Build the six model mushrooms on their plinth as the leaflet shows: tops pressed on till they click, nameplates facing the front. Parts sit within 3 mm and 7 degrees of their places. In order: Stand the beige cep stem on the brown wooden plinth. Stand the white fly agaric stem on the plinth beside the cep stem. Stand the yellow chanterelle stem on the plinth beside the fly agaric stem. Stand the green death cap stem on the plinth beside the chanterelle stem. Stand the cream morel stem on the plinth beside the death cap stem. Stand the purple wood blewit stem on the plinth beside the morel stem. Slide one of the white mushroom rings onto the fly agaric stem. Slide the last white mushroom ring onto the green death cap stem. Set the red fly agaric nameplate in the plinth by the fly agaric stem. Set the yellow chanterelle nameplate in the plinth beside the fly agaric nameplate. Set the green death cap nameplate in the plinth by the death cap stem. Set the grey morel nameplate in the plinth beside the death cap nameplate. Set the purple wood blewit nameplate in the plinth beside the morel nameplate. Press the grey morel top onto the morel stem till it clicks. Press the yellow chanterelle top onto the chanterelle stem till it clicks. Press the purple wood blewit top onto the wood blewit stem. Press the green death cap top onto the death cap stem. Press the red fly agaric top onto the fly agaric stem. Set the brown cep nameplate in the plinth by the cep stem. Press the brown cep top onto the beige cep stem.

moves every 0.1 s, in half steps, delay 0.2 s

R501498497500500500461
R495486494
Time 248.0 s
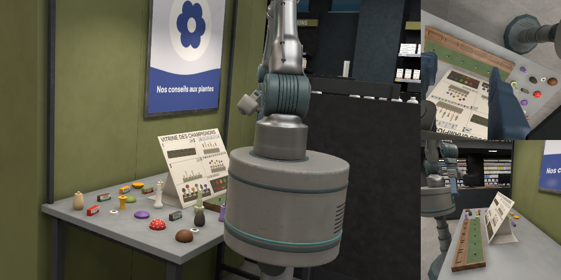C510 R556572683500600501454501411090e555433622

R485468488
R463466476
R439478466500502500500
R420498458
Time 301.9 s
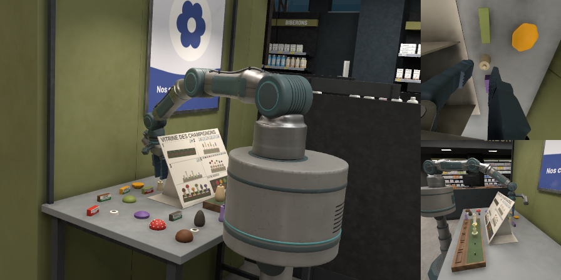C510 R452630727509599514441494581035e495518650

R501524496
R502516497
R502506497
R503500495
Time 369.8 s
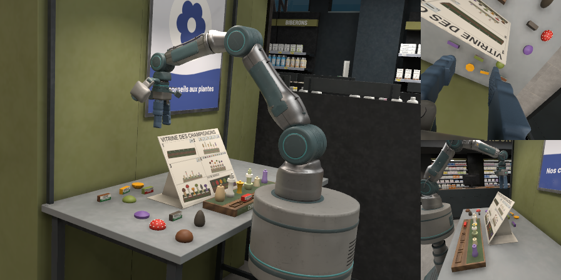C510 R451569694497600497463496407066e528480642

R442590503
R446596501
R446596501
R447596503
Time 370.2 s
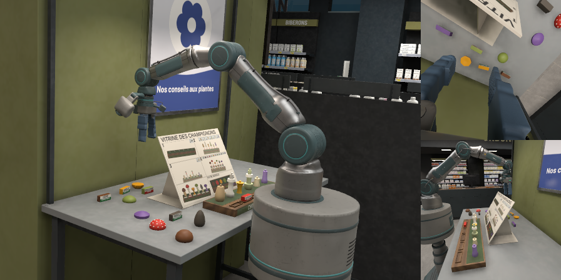C510 R436584695498600496463496407066e515493647

R447596503
R447598503
R451598501
R466596502
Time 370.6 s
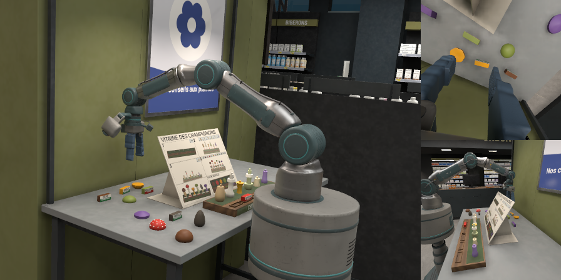C510 R423607696498600496463496407066e504510651

R481590502
R494572501
R500550500
R502524499
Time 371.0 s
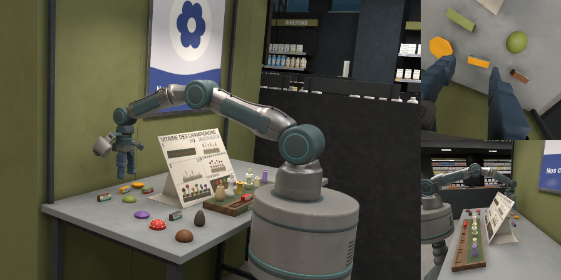C510 R416627696497600496463496407066e496528654

hold
hold
hold
hold
hold
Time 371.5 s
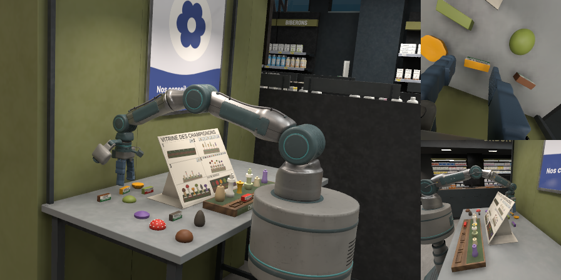C510 R416632696497600497463496407066e495532654

hold
R504496498
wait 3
R504512498497500499500
R504524498
R502532499
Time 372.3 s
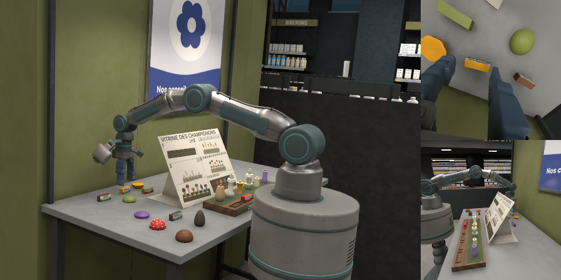C510 R416632697497600497463496407066e495532654

R502526499500500500500
R504520498
R504512498
R501504497
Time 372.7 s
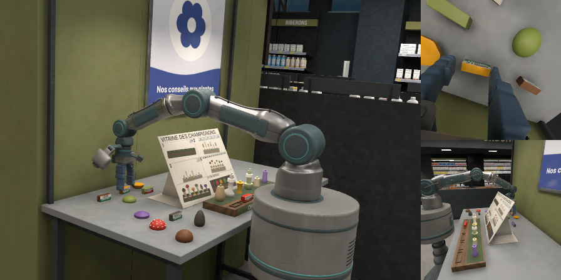C510 R416638697498600495463495407066e494537655

R501500497
hold
R504498498
R504498498500500500479
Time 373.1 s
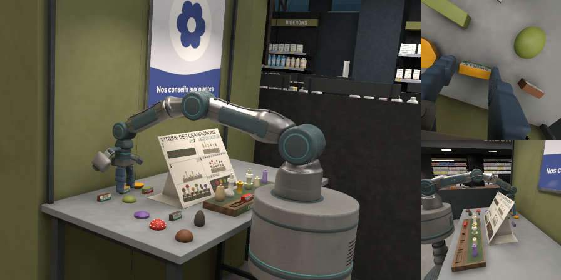C510 R416640697498600495463495407066e494538655

hold
hold
hold
hold
hold
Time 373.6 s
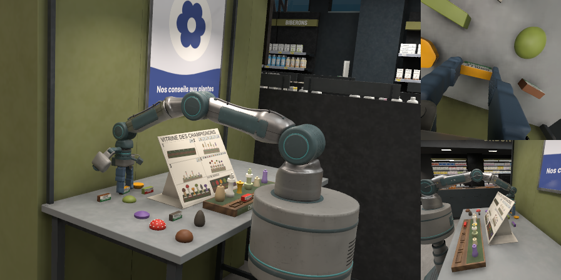C510 R416640697498600495463495407055e494539655

R503472497
R503448492
R504440468500504500500
R504454439499508498500
R503462413499512498500
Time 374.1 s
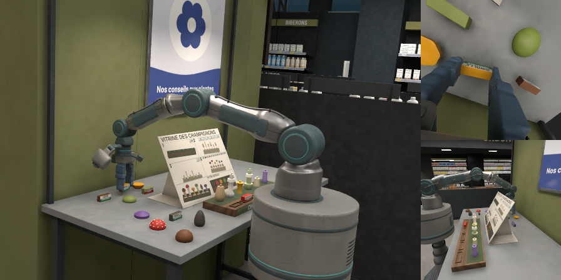C510 R416635696497600496463495407055e495535655

R503466397499514498500
R504468391500514500500
R507470394500516500500
R529474410499516498500
